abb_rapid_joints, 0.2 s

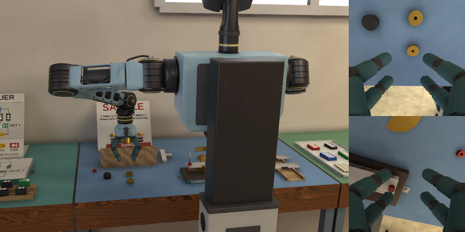R joints 73 33 -91 99 -102 85 -43, 427 -103 119, -9 -3 -100, 34 -94 0, 39, tips 19 -28 131, 19 28 131, -19 27 131, -19 -28 131. L joints 79 80 -107 127 -105 73 -40, 325 299 107, -9 0 -100, 0 -100 0, 40, tips 18 28 131, 19 -28 131, -19 -28 131, -19 28 131. Torso joints 757. Base. Camera -1119 403 666, 95 -19 -26, -19 -98 2
T_ROB_R: MoveAbsJ [72.7,33.4,-91.2,99.2,-102.1,85.4,-42.9], vmax, fine, tool0;
T_ROB_R: g_MoveTo 39.3;
T_ROB_R: Set_thumb [18.7,-27.7,130.9];
T_ROB_R: Set_index [18.6,27.8,130.8];
T_ROB_R: Set_middle [-18.6,27.5,130.8];
T_ROB_R: Set_ring [-18.6,-27.7,131.0];
T_ROB_L: MoveAbsJ [79.1,79.6,-106.5,127.0,-104.7,72.9,-40.1], vmax, fine, tool0;
T_ROB_L: g_MoveTo 40.1;
T_ROB_L: Set_thumb [18.5,28.4,130.6];
T_ROB_L: Set_index [18.6,-28.0,131.1];
T_ROB_L: Set_middle [-18.6,-27.8,130.9];
T_ROB_L: Set_ring [-18.6,27.9,131.0];
Set_torso [757.5];
Set_base [0.0,0.0,0.0];

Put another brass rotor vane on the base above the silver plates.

T_ROB_R: MoveAbsJ [72.2,31.7,-91.6,94.4,-102.9,83.8,-46.6], vmax, fine, tool0;
T_ROB_R: g_MoveTo 39.5;
T_ROB_R: Set_index [18.6,27.8,130.6];
T_ROB_R: Set_middle [-18.6,27.4,130.9];
T_ROB_R: Set_ring [-18.6,-27.7,131.1];
T_ROB_L: MoveAbsJ [79.1,79.7,-106.5,127.1,-104.8,72.8,-40.1], vmax, fine, tool0;
T_ROB_L: g_MoveTo 40.7;
T_ROB_L: Set_thumb [18.5,28.7,130.5];
T_ROB_L: Set_index [18.6,-28.4,130.9];
T_ROB_L: Set_middle [-18.6,-27.5,131.1];
T_ROB_L: Set_ring [-18.6,27.6,131.1];
Set_base [0.1,-0.1,0.0];
